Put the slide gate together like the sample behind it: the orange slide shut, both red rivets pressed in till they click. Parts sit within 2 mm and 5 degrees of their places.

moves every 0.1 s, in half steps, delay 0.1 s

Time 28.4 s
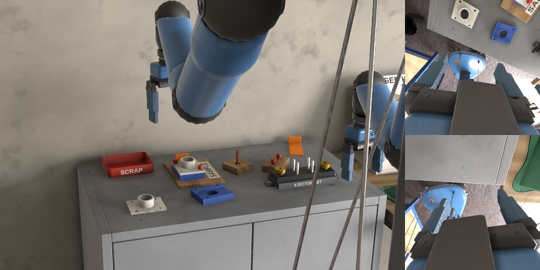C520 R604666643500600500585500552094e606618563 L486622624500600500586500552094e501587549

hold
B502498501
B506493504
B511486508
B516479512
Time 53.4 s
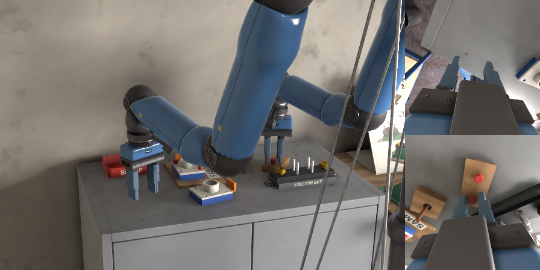C520 R553677691500600499600500492024e598618625 L467669619500600500574500567049e515616555

hold
hold
hold
hold
R500490500
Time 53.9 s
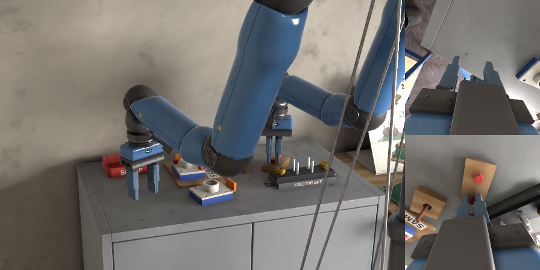C520 R553677691500600499600500492012e598618625 L467669619500600500574500567049e515616555

R500474500
R492454493
R478438481
R459438463
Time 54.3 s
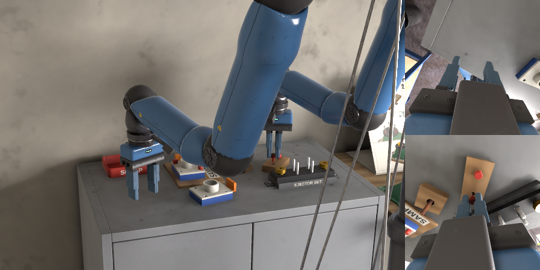C520 R552669690500600500600500492012e597618625 L467669619500600500574500567049e515616555

R437454445
R422474434
R416490431
R415498429
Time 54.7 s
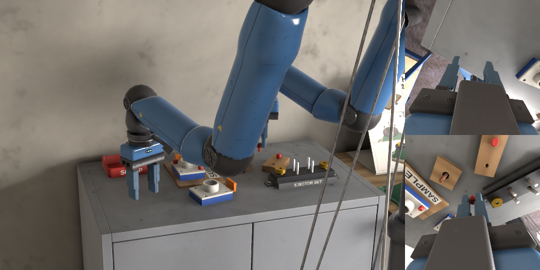C520 R537661678500600500600500492012e592617622 L467669619500600500574500567049e515616555

R415500429
R422510431
R430526438 L502498499
R442534451498498501500
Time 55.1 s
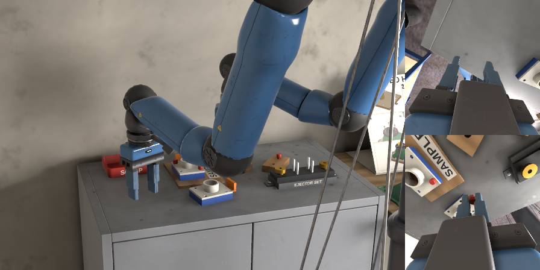C520 R521662664500600500600500492012e586616620 L467669619500600500574500567049e515616555

R463532468
R481522485
R495510496
R500502500
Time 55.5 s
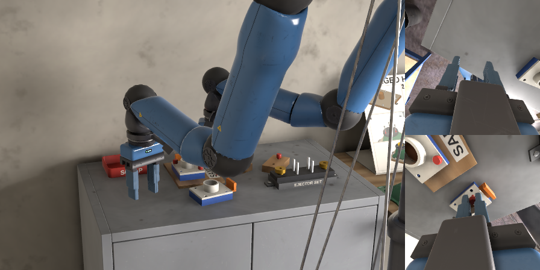C520 R512669656500600499600500493012e582615619 L467669619500600500574500567049e515616555

hold
hold
R500510500502500499500
R500520500503502500500
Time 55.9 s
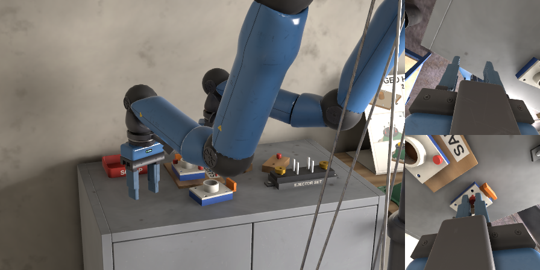C520 R512669656500600499600500493012e582615619 L467669619500600500574500567049e515616555

R500520500
R502518499
R502514499
R500512500
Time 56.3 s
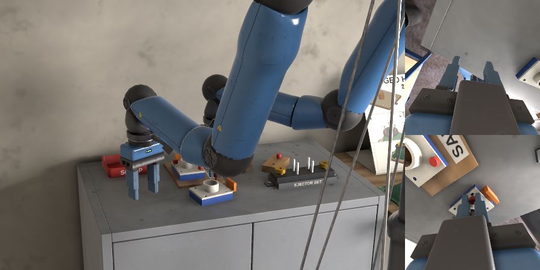C520 R512674656500600500600500492012e583615618 L467669619500600500574500567049e515616555

R500512500
R500512500
R500512500
R500512500 L500500500
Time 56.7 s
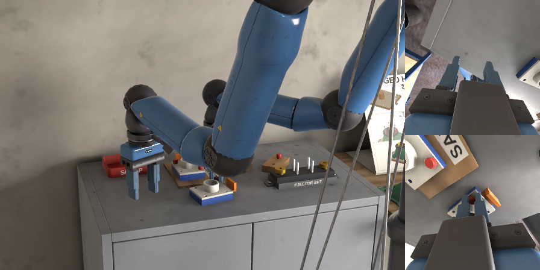C520 R512676656500600500600500492012e582615618 L467669619500600500574500567049e515616555

R500514500
R502518499
R502526499
R502532499
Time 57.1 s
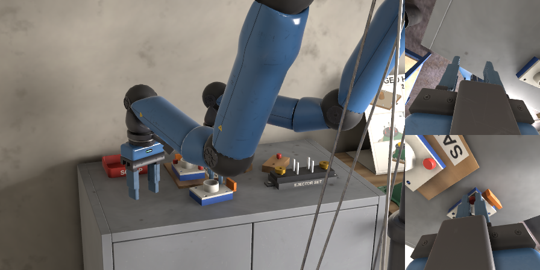C520 R512678656499600501600501492013e582615619 L468669618500600500574500567049e515616555

R503530500
hold
R503518500
R503508500
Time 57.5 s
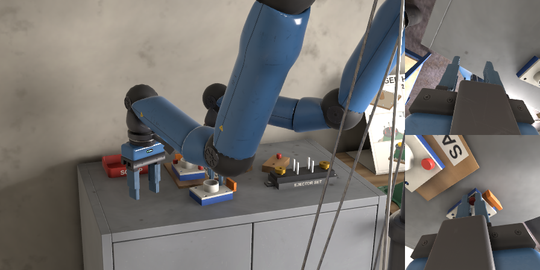C520 R512678656499600501600501492012e582615619 L468669618500600500574500567049e515616555

R500498500
R500492500
R502490499
hold
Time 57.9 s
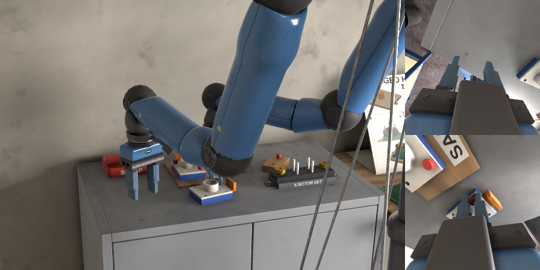C520 R511677656500600500600500492012e582615618 L467669619500600500574500567049e515616555

hold
hold
hold
R498506501
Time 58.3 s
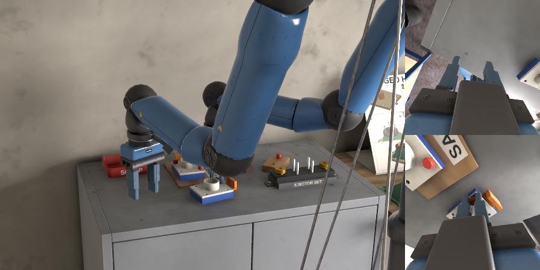C520 R512677656500600500600500492012e583615618 L467669619500600500574500567049e515616555

R498510501
hold
hold
hold
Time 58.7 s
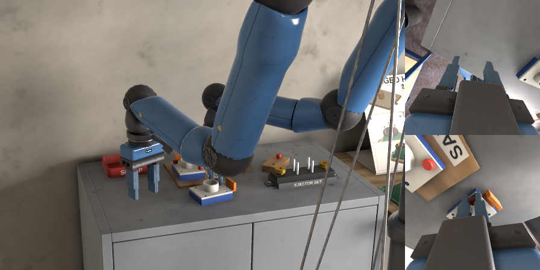C520 R511678656500600500600500492012e582615619 L467669619500600500574500567049e515616555

hold
R502502499500500500511
hold
hold
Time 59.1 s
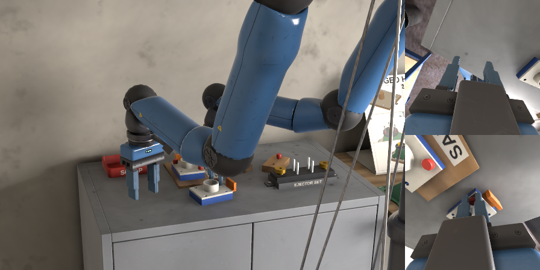C520 R512678656500600500600500492022e582615618 L467669619500600500574500567049e515616555

hold
R500496500
R500480500
R500460500
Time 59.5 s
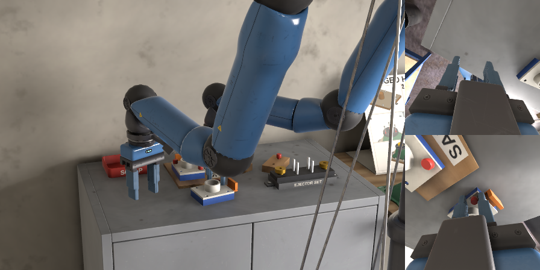C520 R512676656500600500600500492023e582615618 L467669619500600500574500567049e515616555

R503440500
R508430507
R524448525
R544472544
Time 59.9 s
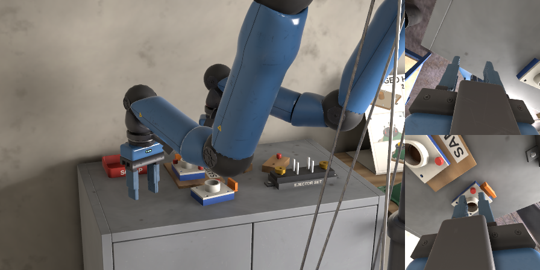C520 R513664657499600501600501492023e583615619 L467669619500600500574500567049e515616555

R566488566
R578496579
R585502581
R585500581
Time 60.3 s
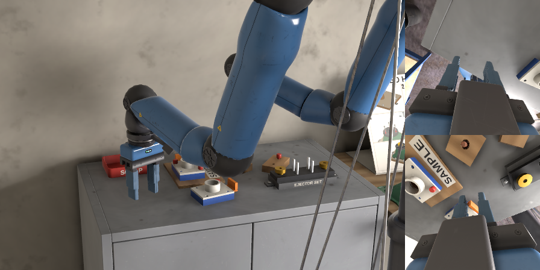C520 R530662675499600500600501492023e590617623 L467669619500600500574500567049e515616555

R582500581
R581500579
R579500580
R574504574
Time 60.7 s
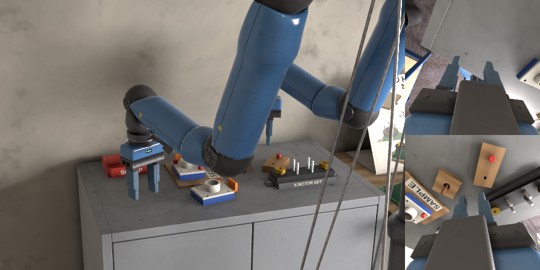C520 R546662690499600500600501492023e594617627 L467669619500600500574500567049e515616555

R559518558
R539534538
R519540518
R504538505
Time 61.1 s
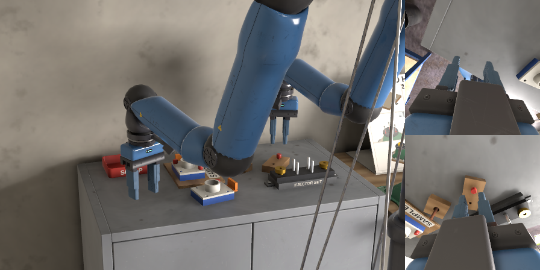C520 R558669702499600500600501492023e597615632 L467669619500600500574500567049e515616555

R499522498
hold
R499500498
hold
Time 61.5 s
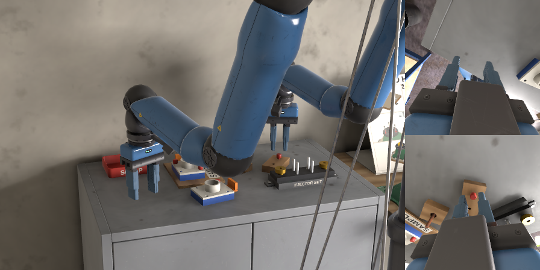C520 R558672702500600500600500492023e597616632 L467669619500600500574500567049e515616555

hold
R502500499
R502510496
R501520494499498498500
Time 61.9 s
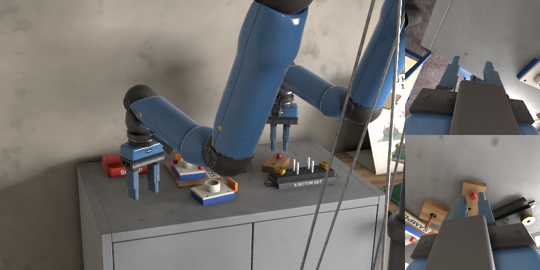C520 R558673702500600500600500492023e597616632 L467669619500600500574500567049e515616555

R501524494
R502522499
R502512499
R500502500
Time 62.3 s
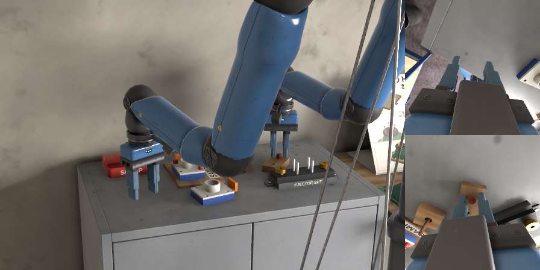C520 R558677701500600500600500493023e597616632 L467669619500600500574500567049e515616555

hold
hold
R500500500500500500476
hold
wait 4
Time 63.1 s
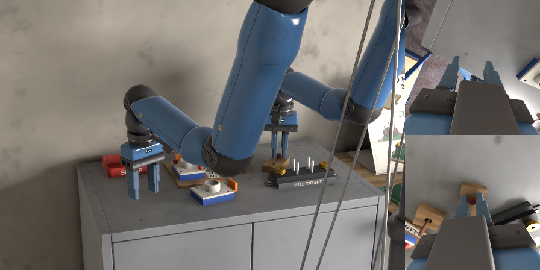C520 R558677701500600500600500493013e597616632 L467669619500600500574500567049e515616555

R500490500
R499472498
R490456487
R476446468
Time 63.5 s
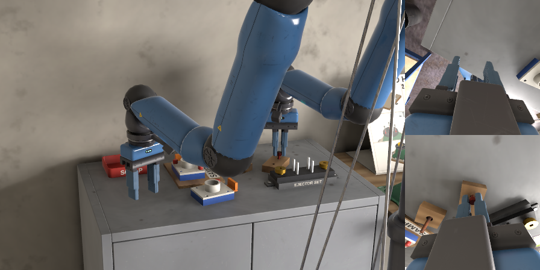C520 R558673701500600500600500493012e597616631 L467669619500600500574500567049e515616555

R457452447
R441470430
R432488418
R430496415498502501500
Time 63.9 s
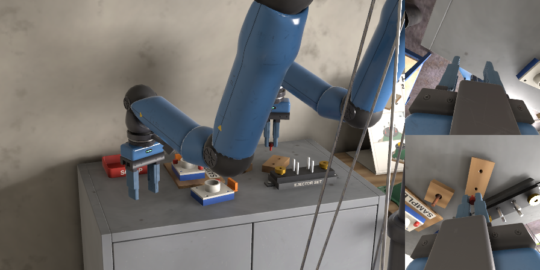C520 R547664688501600500600499493012e595618624 L467669619500600500574500567049e515616555

R430500415
R429500414
R430500415
R430500415
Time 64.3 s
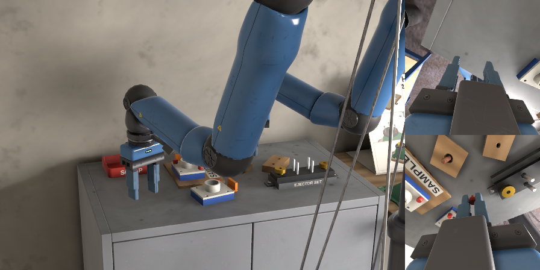C520 R531664669500600500600500492012e592618618 L467669619500600500574500567049e515616555

R427500415
R427500415
R432504418
R436512423
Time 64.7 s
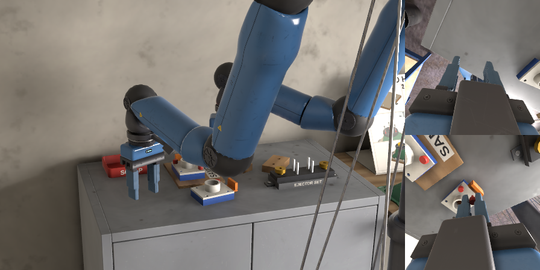C520 R517664652500600500600500492012e587617616 L467669619500600500574500567049e515616555

R447516437
R464516457
R480514477
R494506492
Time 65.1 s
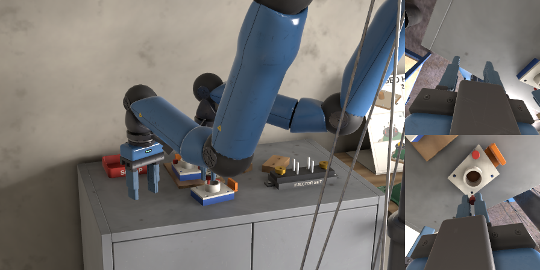C520 R505668637500600500600500492012e581615612 L467669619500600500574500567049e515616555

hold
hold
hold
R501510502503502500500
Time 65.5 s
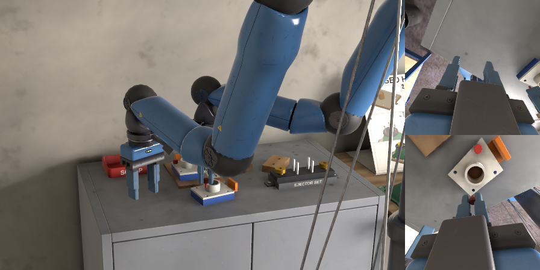C520 R505669637500600499600500492012e581615612 L467669619500600500574500567049e515616555

R504520502
R504520499500502500500
R503516500
R500514500
